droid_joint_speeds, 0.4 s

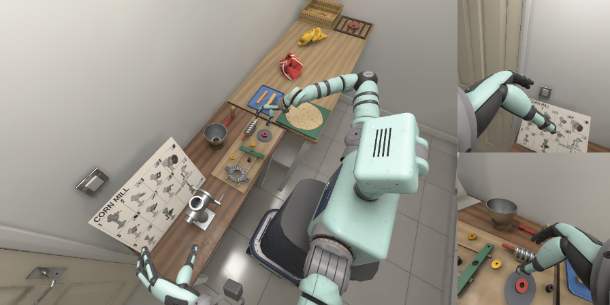R joints 45 94 -50 123 77 -42 82, 459 -283 150, 6 44 -90, 99 -11 1, 59, tips 13 6 106, 18 76 107, 3 80 105. L joints -13 87 72 114 116 -80 99, 369 417 516, 61 -61 -50, -77 -60 -22, 81, tips 13 10 103, 18 -89 104, 3 -89 105. Torso joints 296. Base. Camera 244 391 982, 27 -43 -86, -85 -53 0

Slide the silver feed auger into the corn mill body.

[0.40, -0.72, -0.33, -0.50, -0.24, -0.95, -0.15, 0.28, 0.000, -0.021, -0.002, 0.000, 0.010, -0.003, 0.000, 0.002, 0.000, 0.00, -0.01, 0.01, 0.01, 0.00, 0.00, 0.00, 0.00, 0.000, 0.000, 0.000, 0.000, 0.000, 0.000, 0.000, 0.000, 0.000, 0.003, 0.000, 0.000, 0.000]
